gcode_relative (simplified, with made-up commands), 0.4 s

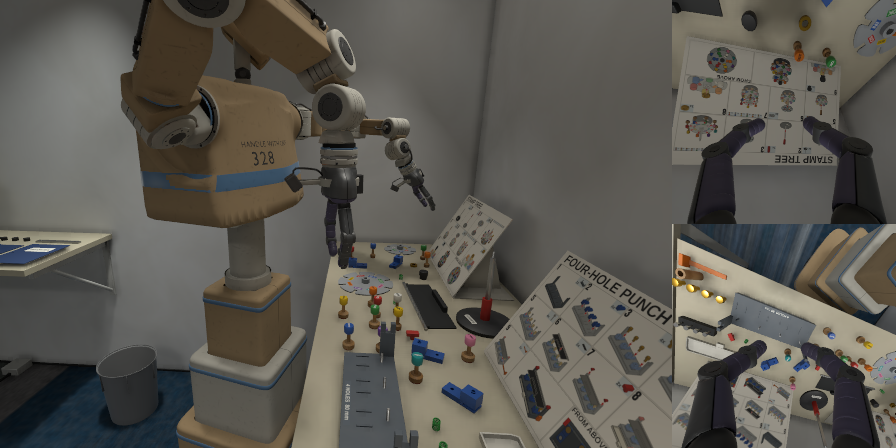R 345 -249 1089, 1 0 -100, -57 82 0, 40, tips 0 -29 146, 0 28 147. L 442 500 1037, 48 27 -84, -49 87 0, 44, tips 0 31 146, 0 -30 147. Base. Camera 519 -790 1291, -30 92 -26, 95 32 1

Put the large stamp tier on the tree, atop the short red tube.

T1 G91 G1 X0.0 Y0.0 Z0.0 A0.0 B0.0 C0.0 S40.4
T2 G91 G1 X-55.4 Y-59.8 Z-58.3 A-10.2 B18.6 C-15.8 S44.2
M100 (base) 0.0 -0.1 0.0
